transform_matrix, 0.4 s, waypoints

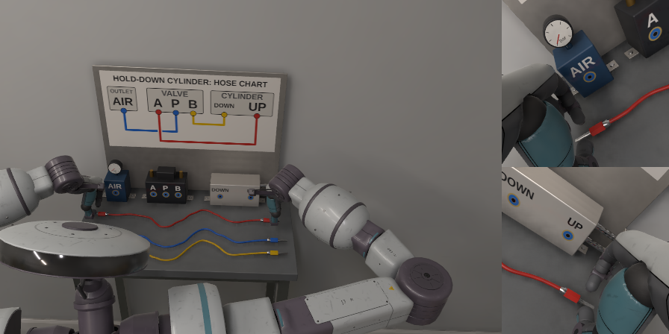R 651 -495 33, 1 0 -100, 98 -21 1, 12, tips 24 35 133, 26 81 135, 8 54 93. L 774 71 31, 0 0 -100, -98 22 0, 12, tips 24 -35 133, 26 -81 135, 8 -54 93. Camera -467 -138 995, 81 -20 -55, -21 -98 5
right matrix: 0.206 0.978 0.007 0.651 0.979 -0.206 -0.003 -0.495 -0.002 0.007 -1.000 0.033; gripper: 0.012; thumb: 0.024 0.035 0.133; index: 0.026 0.081 0.135; middle: 0.008 0.054 0.093
left matrix: -0.216 -0.976 0.002 0.774 -0.976 0.216 -0.001 0.071 0.001 -0.002 -1.000 0.031; gripper: 0.012; thumb: 0.024 -0.035 0.133; index: 0.026 -0.081 0.135; middle: 0.008 -0.054 0.093

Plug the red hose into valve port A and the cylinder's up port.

right matrix: 0.215 0.977 0.007 0.664 0.977 -0.215 -0.003 -0.480 -0.002 0.007 -1.000 0.021; thumb: 0.024 0.036 0.133; middle: 0.008 0.055 0.093
left matrix: -0.216 -0.976 0.002 0.779 -0.976 0.216 -0.001 0.053 0.001 -0.003 -1.000 0.019; gripper: 0.013; index: 0.025 -0.081 0.135
